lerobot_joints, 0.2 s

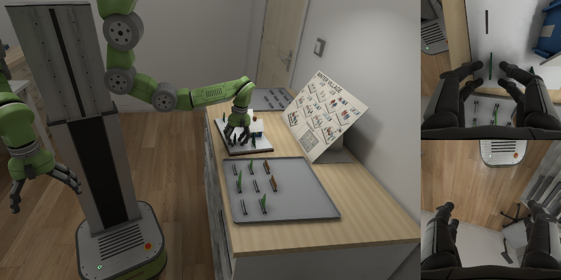R joints -14 -49 90 78 105 165 29, 367 -125 1006, 0 0 -100, 0 100 0, 126, tips 18 -74 147, 18 74 147, -18 74 147, -18 -74 147. L joints 66 -14 64 53 132 133 -41, 250 574 901, 0 -3 -100, 28 96 -3, 28, tips 19 22 146, 18 -22 147, -18 -22 147, -18 22 146. Torso joints 774. Base. Camera 982 42 1524, -72 40 -57, 46 89 3
{"right_j1.pos": -14.1, "right_j2.pos": -49.2, "right_j3.pos": 89.6, "right_j4.pos": 77.8, "right_j5.pos": 105.0, "right_j6.pos": 164.7, "right_j7.pos": 29.1, "right_grip.pos": 100, "right_thumb_x.pos": 18.4, "right_thumb_y.pos": -73.8, "right_thumb_z.pos": 146.7, "right_index_x.pos": 18.4, "right_index_y.pos": 73.6, "right_index_z.pos": 146.7, "right_middle_x.pos": -18.4, "right_middle_y.pos": 73.6, "right_middle_z.pos": 146.7, "right_ring_x.pos": -18.4, "right_ring_y.pos": -73.6, "right_ring_z.pos": 146.7, "left_j1.pos": 66.1, "left_j2.pos": -13.5, "left_j3.pos": 64.3, "left_j4.pos": 52.6, "left_j5.pos": 131.8, "left_j6.pos": 132.7, "left_j7.pos": -40.7, "left_grip.pos": 22, "left_thumb_x.pos": 18.8, "left_thumb_y.pos": 21.7, "left_thumb_z.pos": 146.1, "left_index_x.pos": 18.4, "left_index_y.pos": -21.8, "left_index_z.pos": 146.8, "left_middle_x.pos": -18.4, "left_middle_y.pos": -21.8, "left_middle_z.pos": 146.7, "left_ring_x.pos": -18.4, "left_ring_y.pos": 21.7, "left_ring_z.pos": 146.5, "t1.pos": 773.9, "forward.pos": 0.0, "left.pos": 0.0, "turn_left.pos": 0.0}

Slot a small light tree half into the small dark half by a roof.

{"right_j1.pos": -14.1, "right_j2.pos": -49.2, "right_j3.pos": 89.6, "right_j4.pos": 77.8, "right_j5.pos": 105.0, "right_j6.pos": 164.7, "right_j7.pos": 29.1, "right_grip.pos": 100, "right_thumb_x.pos": 18.4, "right_thumb_y.pos": -73.8, "right_thumb_z.pos": 146.7, "right_index_x.pos": 18.4, "right_index_y.pos": 73.6, "right_index_z.pos": 146.7, "right_middle_x.pos": -18.4, "right_middle_y.pos": 73.6, "right_middle_z.pos": 146.7, "right_ring_x.pos": -18.4, "right_ring_y.pos": -73.6, "right_ring_z.pos": 146.7, "left_j1.pos": 66.1, "left_j2.pos": -14.0, "left_j3.pos": 66.4, "left_j4.pos": 52.2, "left_j5.pos": 130.3, "left_j6.pos": 134.8, "left_j7.pos": -42.2, "left_grip.pos": 22, "left_thumb_x.pos": 18.8, "left_thumb_y.pos": 22.4, "left_thumb_z.pos": 146.1, "left_index_x.pos": 18.4, "left_index_y.pos": -22.2, "left_index_z.pos": 146.9, "left_middle_x.pos": -18.4, "left_middle_y.pos": -21.7, "left_middle_z.pos": 146.8, "left_ring_x.pos": -18.4, "left_ring_y.pos": 21.2, "left_ring_z.pos": 146.6, "t1.pos": 773.9, "forward.pos": -0.1, "left.pos": 0.1, "turn_left.pos": 0.0}
